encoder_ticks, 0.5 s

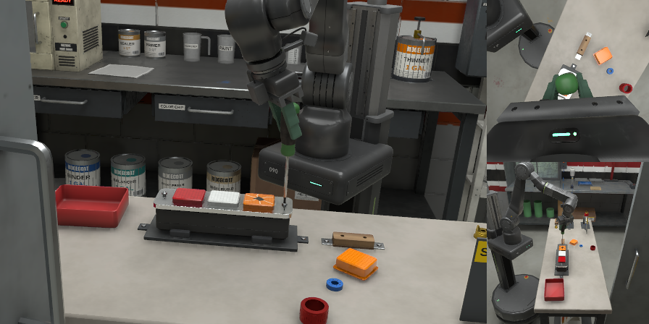R joints -20 31 79 17 87 -137, 464 153 233, -36 18 -92, 44 90 0, 32. Torso joints 527. Base. Camera 1318 695 546, -75 -56 -36, -62 79 5
1817,2397,2944,2241,3042,494,32,527,0,0,2048

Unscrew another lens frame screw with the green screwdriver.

1827,2377,2956,2261,3024,571,0,527,0,0,2048
